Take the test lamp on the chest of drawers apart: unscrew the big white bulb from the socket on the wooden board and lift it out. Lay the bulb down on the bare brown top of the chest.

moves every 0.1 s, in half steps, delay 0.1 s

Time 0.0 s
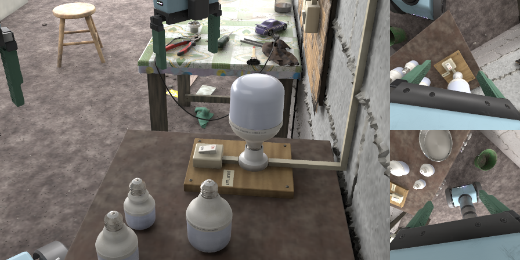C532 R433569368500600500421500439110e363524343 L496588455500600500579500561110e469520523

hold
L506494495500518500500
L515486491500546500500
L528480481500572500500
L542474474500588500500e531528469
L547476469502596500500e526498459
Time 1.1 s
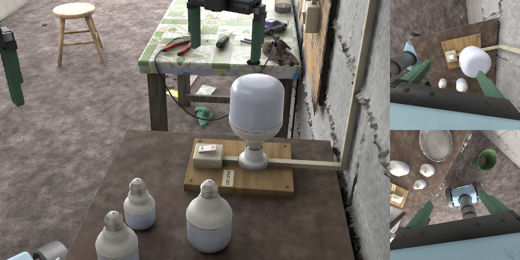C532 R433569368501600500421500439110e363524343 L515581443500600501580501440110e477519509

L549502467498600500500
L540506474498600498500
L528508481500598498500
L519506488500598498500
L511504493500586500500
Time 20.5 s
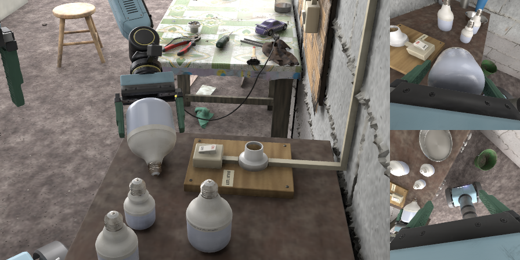C532 R433569368500600500421500439110e363524343 L477624450512551415401500487110e438556551

L494432541
L494420541
L493416535
L496428524
L497446514
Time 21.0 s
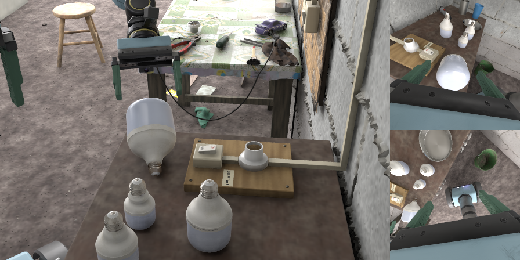C532 R433569368500600500421500439110e363524343 L476607460512551415401500486110e425543556

L499468506
hold
hold
hold
hold
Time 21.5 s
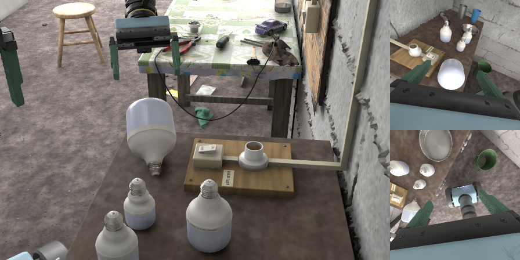C532 R433569368500600500421500439110e363524343 L476599462512551415401500486110e420539556

hold
hold
hold
hold
hold
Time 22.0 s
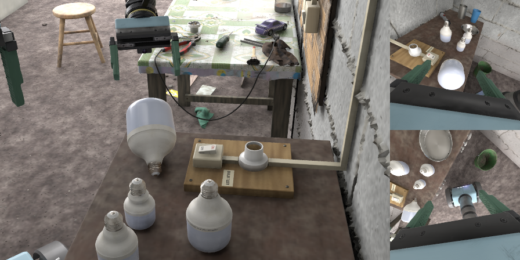C532 R433569368500600500421500439110e363524343 L476599462512551415401500486110e420539556

hold
hold
hold
hold
hold
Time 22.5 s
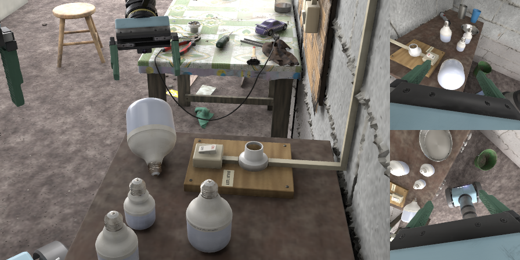C532 R433569368500600500421500439110e363524343 L476599462512551415401500486110e420539556

done
